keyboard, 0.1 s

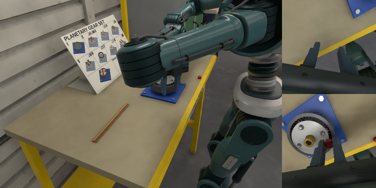R 121 457 908, 0 100 0, 66 0 75, 17. L 89 432 675, -3 100 -1, 93 3 36, 40. Base. Camera 563, -2 55 83, 100 4 0

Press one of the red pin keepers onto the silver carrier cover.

R> a17 r4 s4 x9
